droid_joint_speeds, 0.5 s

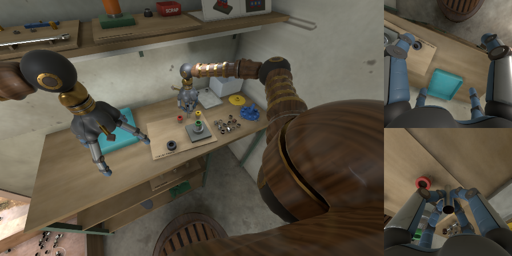R joints 49 90 -105 87 -90 75 -43, 751 -343 90, 0 0 -100, -16 -99 0, 21, tips 0 -19 179, 20 0 180, 0 22 179, -21 0 179. L joints 43 103 -79 131 -74 86 -116, 483 79 327, 2 -6 -100, -91 42 -4, 195, tips 0 110 179, 110 0 179, 0 -110 179, -110 0 179. Torso joints 366. Camera 106 -36 755, 56 -29 -77, -46 -89 0

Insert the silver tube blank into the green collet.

[0.14, 0.13, 0.11, 0.28, 0.06, 0.10, 0.12, 0.97, 0.000, 0.011, -0.007, -0.017, 0.000, -0.014, -0.001, -0.018, -0.013, 0.018, -0.001, -0.011, 0.00, 0.00, -0.01, 0.01, -0.01, 0.00, 0.00, 0.00, 0.000, 0.000, 0.000, 0.000, 0.000, 0.000, 0.000, 0.000, 0.000, 0.000, 0.000, 0.000, 0.005]
